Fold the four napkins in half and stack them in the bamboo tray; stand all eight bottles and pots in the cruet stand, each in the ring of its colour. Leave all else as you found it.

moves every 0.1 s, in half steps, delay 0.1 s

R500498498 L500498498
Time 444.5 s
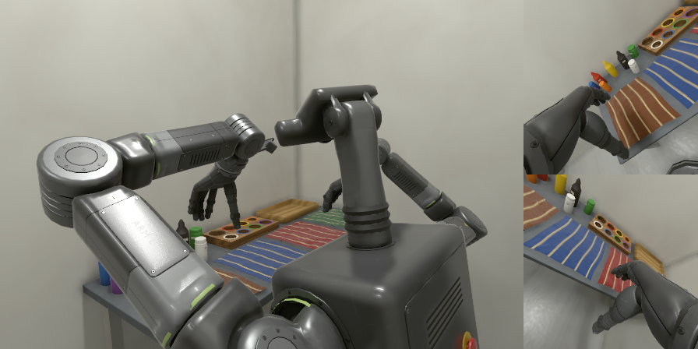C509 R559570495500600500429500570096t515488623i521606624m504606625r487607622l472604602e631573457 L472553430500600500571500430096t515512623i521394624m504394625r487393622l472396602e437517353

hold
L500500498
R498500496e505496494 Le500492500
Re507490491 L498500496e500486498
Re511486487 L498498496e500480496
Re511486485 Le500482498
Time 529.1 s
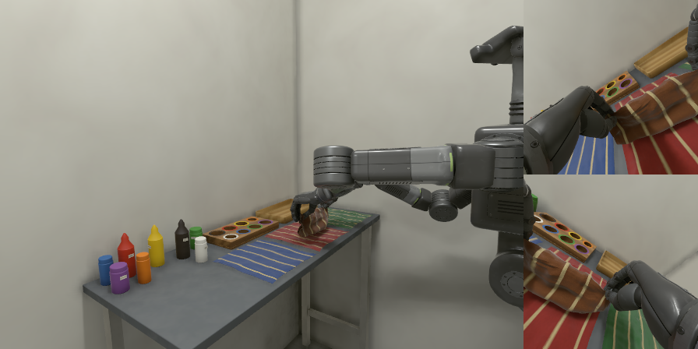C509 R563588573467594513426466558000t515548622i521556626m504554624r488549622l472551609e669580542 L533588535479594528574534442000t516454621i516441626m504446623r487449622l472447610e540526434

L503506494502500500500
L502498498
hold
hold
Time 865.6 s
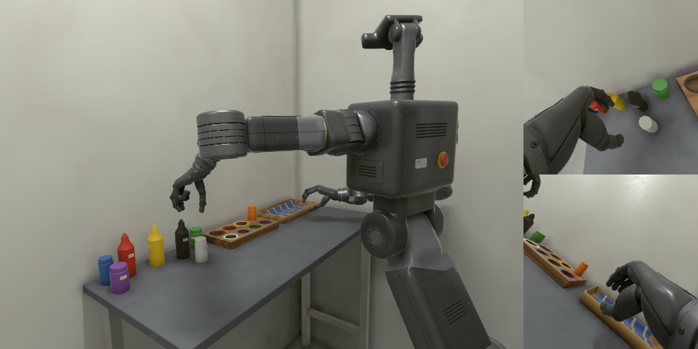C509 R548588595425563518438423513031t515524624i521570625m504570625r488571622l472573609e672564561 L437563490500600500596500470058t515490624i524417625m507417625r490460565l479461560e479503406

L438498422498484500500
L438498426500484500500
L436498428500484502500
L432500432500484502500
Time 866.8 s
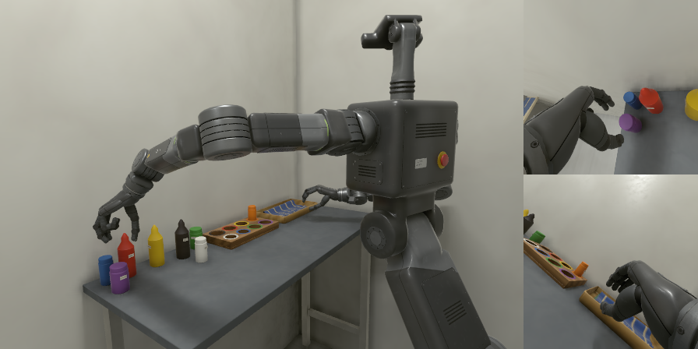C509 R548588595425563518438423513031t515524624i521570625m504570625r488571622l472573609e672564561 L397575457501600499600499499058t515490624i524417625m507417625r490460565l479461560e479504406

L485544493500496502500
L492528497
hold
hold
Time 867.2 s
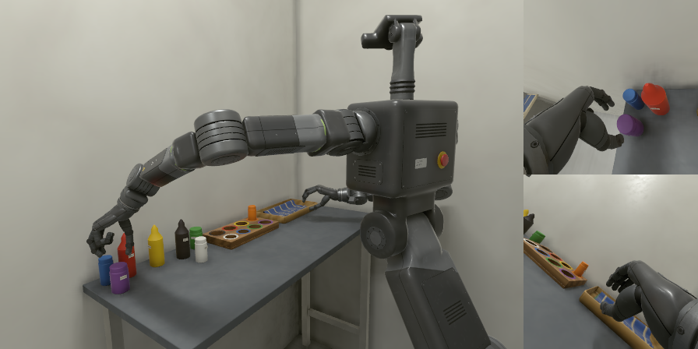C509 R548588595425563518438423514031t515524624i521570625m504570625r488571622l472573609e672564561 L395582455500600499600500500058t515490624i524417625m507417625r490460565l479461560e477505409

L502496500500500500500
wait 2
L502498502
hold
L504502502
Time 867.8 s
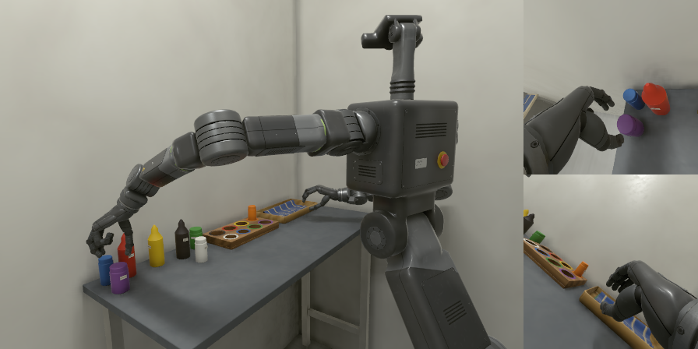C509 R548588595425563518438423513031t515524624i521570625m504570625r488571622l472573609e672564561 L395582455500600500600500500058t515490624i524417625m507417625r490460565l479461560e477505409

L506510505
L506522505
L504532502
L502536500
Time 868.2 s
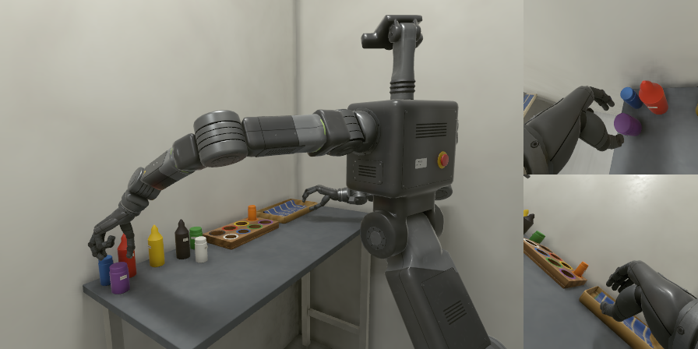C509 R548588595425563518438423513031t515524624i521570625m504570625r488571622l472573609e672564561 L395587456500600499600500500058t515490624i524417625m507417625r490460565l479461560e477506410

L502538502
L502536502
L502532500
L502524500
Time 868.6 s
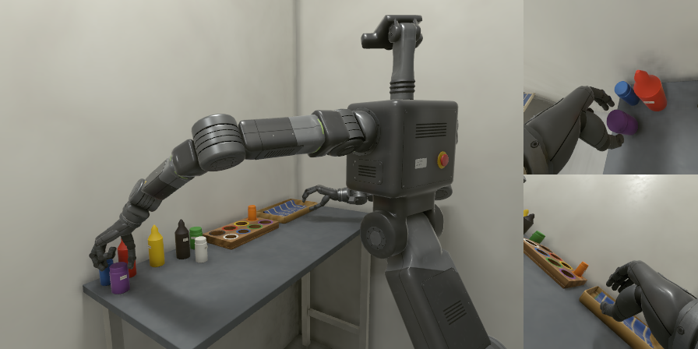C509 R548588595425563518438423513031t515524624i521570625m504570625r488571622l472573609e672564561 L395594456500600500600500500058t515490624i524417625m507417625r490460565l479461560e475508413

L502516500
L502508500
hold
hold
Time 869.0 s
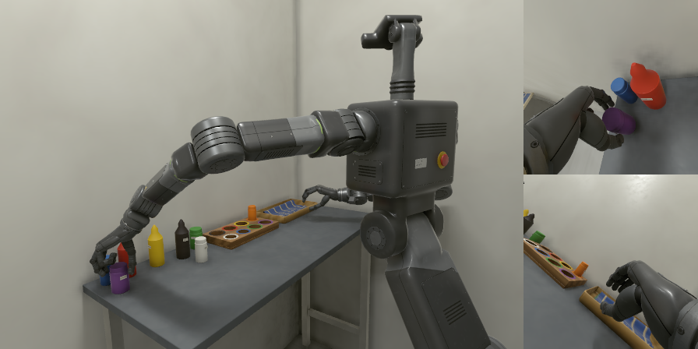C509 R548588595425563518438423514031t515524624i521570625m504570625r488571622l472573609e672564561 L395596456500600499600500500058t515490624i524417625m507417625r490460565l479461560e475509414

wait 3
L504498504
hold
L504496504
hold
L502496502
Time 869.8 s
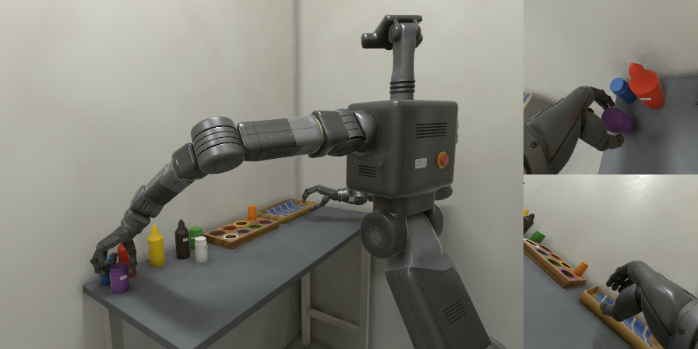C509 R548588595425563518438423514031t515524624i521570625m504570625r488571622l472573609e672564561 L396596456500600499600500500058t515490624i524417625m507417625r490460565l479461560e475509414

hold
Lt500496500i500503500m500502500
Lt500494500i500505500m500505500
Li500505500
Lt500495500i500505500m500505500
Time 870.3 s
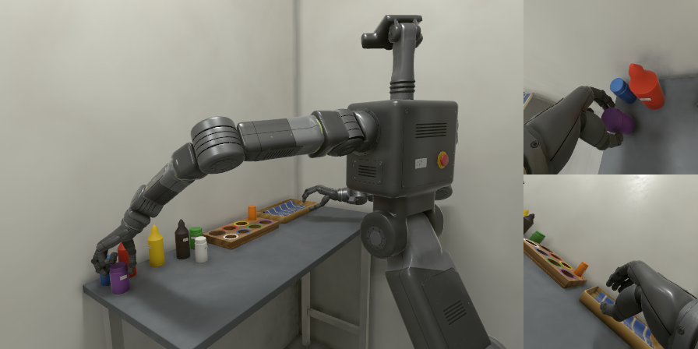C509 R548588595425563518438423514031t515524624i521570625m504570625r488571622l472573609e672564561 L396596456500600500600500500049t515485624i524421625m507421625r490460565l479461560e475509414

Lt500496500i500505500m500505500
Lt500496500i500505500m500505500
Lt500501500i499500500m500505500
Lt501499500i500501500m499500500
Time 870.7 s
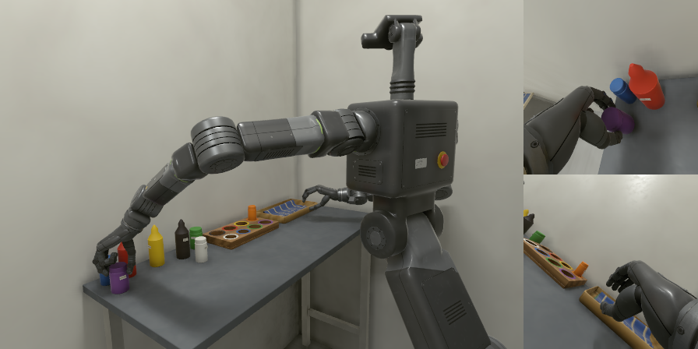C509 R548588595425563518438423514031t515524624i521570625m504570625r488571622l472573609e672564561 L396596456500600500600500500044t515484625i524424625m506426625r490460565l479461560e475509414

Lt501494499i499503499m500501499l500500499
Lt501488498i500505499m500502499r500500497l501500497
Lt500488498i499505499m500504499
Li499506499m500505499r500500497l501499497
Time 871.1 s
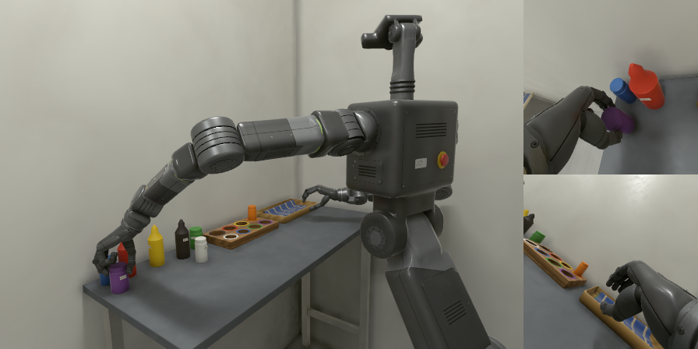C509 R548588595425563518438423514031t515524624i521570625m504570625r488571622l472573609e672564561 L396596456500600499600500500042t515482624i524425625m506425625r491460563l479461558e475509414

Lr500500497l501500497
Ll500500498
Lr500500497l500500498
hold
Lr499499497l500499498
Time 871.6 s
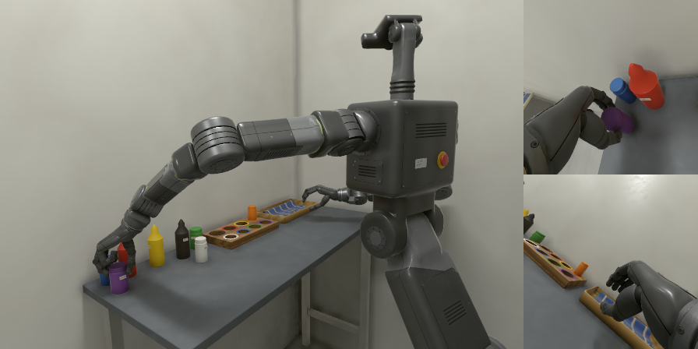C509 R548588595425563518438423513031t515524624i521570625m504570625r488571622l472573609e672564561 L396596456500600499600500500042t515482624i523425625m506426625r490460559l479460554e475509414

hold
L502488500
L502472500r500499499l500499498
L506448501
L510426501500502500500
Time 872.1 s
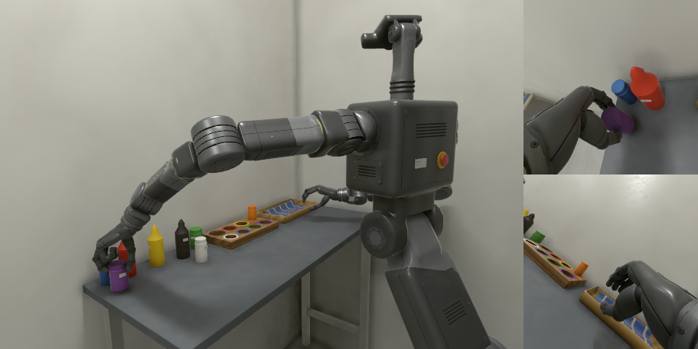C509 R548588595425564518438423514031t515524624i521570625m504570625r488571622l472573609e672564561 L396590456500600500600500500042t515482624i523425625m506426625r490459557l478459551e476508412

L522418504500506500500r500499499l500499499
L531422509500510500500
L548434520500514498500
L563442534500516498500e523486466
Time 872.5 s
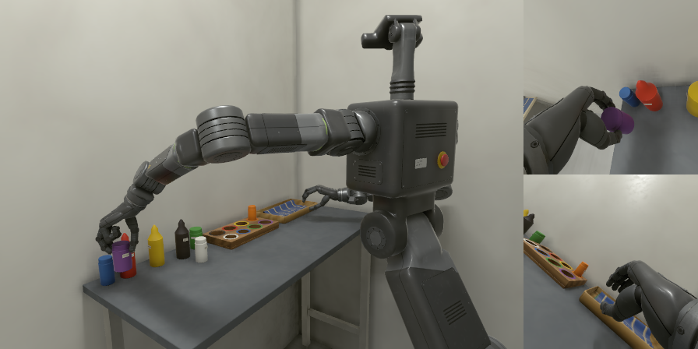C509 R548588595425563518438423513031t515524624i521570625m504570625r488571622l472573609e672564561 L401577458500600499600500495042t515482624i523425625m506426625r490458556l478458551e480503405

L572452544500516500500e521492472
L572464552500516500500
L569476558500518500500
L565486562500518498500
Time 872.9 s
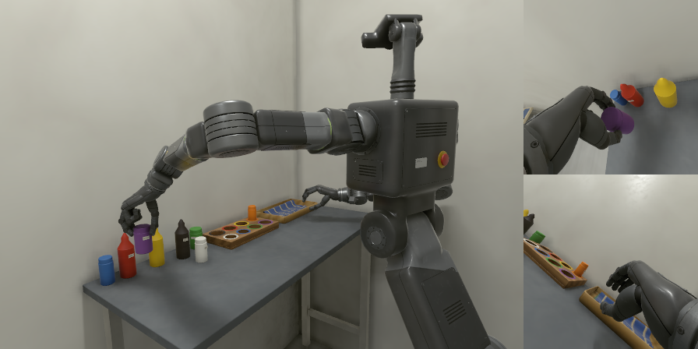C509 R548588595425563518438423513031t515524624i521570625m504570625r488571622l472573609e672564561 L415570467500600500599500484042t515482624i523425625m506426625r490458556l478458551e483501401

L563490562500518498500
L563490566500520498500
L563492566500520500500
L562492568500520500500
